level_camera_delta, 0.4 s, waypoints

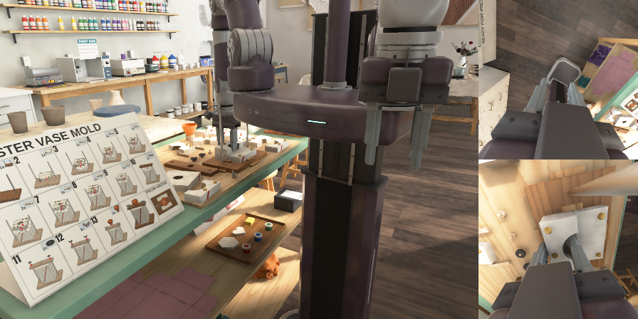R -56 379 1218, 0 100 0, 84 0 -54, 46. L 196 150 421, 0 100 1, -93 0 37, 42. Base. Camera 1307, -1 34 94, 100 3 0

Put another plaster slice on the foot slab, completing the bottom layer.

R492459496500493500500 L500500500500500500500 B500500500
